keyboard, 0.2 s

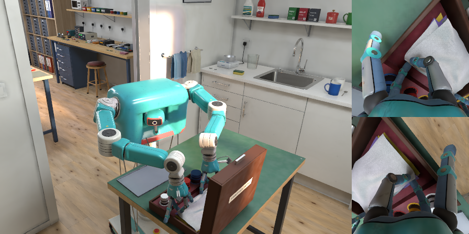R 35 801 884, 12 99 -11, -75 16 65, 1, tips 0 -8 121, 82 0 119, 0 6 121, -76 0 122. L 180 798 1050, 13 99 -11, 74 -17 -65, 0, tips 0 7 121, 75 0 122, 0 -6 119, -75 0 122. Base. Camera 847, 1 41 91, 100 -2 0

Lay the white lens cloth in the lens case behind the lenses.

R> d2 l1 x1 thumb 0 -5 2 index 3 0 0 middle 0 5 2 ring -7 0 -4 L> d2 s1 thumb 0 4 2 index 7 0 -4 middle 0 -5 3 ring -7 0 -3
